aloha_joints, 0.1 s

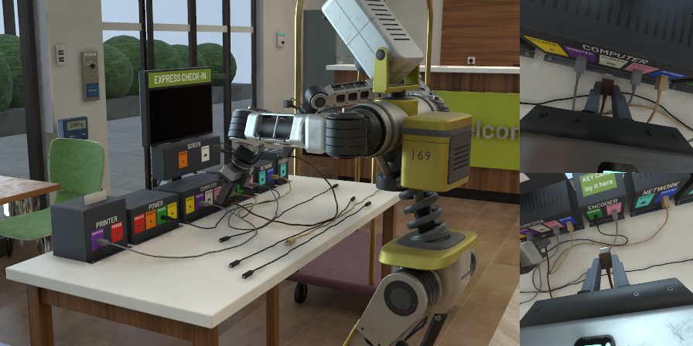R joints 111 57 -111 108 78 -62 47, 529 -245 170, 50 7 -87, 14 -99 0, 20. L joints 89 -3 -109 57 -110 64 -102, 609 -25 53, 49 7 -87, 14 -99 0, 20. Torso joints 388. Base. Camera -657 1470 523, 59 -78 -20, -80 -60 0
[1.559, -0.053, -1.907, 0.997, -1.923, 1.125, -1.782, 0.18, 1.935, 0.988, -1.934, 1.877, 1.366, -1.077, 0.820, 0.18, 0.388, 0.000, 0.000, 0.000]

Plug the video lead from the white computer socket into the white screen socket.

[1.560, -0.052, -1.907, 0.998, -1.923, 1.126, -1.781, 0.00, 1.935, 0.988, -1.934, 1.876, 1.366, -1.077, 0.821, 0.00, 0.389, 0.000, 0.000, 0.000]
